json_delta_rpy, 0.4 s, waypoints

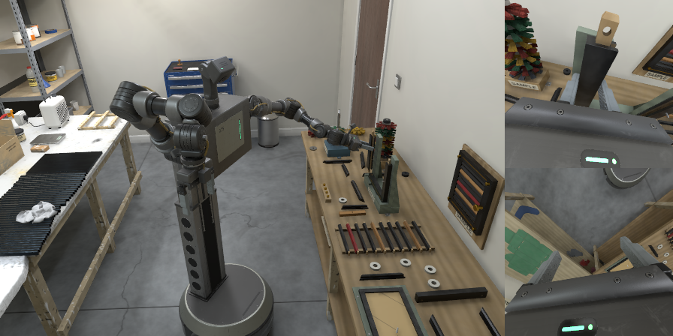R 378 -538 1357, 0 0 -100, 0 100 0, 110. L 589 664 1032, 81 48 -34, 51 -86 1, 35. Base. Camera 1022 -1262 2001, -46 74 -49, 86 50 -5

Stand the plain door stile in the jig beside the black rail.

{"right": {"position": {"x": 0.3, "y": 0.1, "z": 0.0}}, "left": {"position": {"x": 5.1, "y": 3.6, "z": -4.0}, "rotation": {"roll": 0.3, "pitch": 0.4, "yaw": 0.0}, "grip": 0.00}, "base": {"forward": 0.1, "left": 0.0, "turn_left": 0.0}}
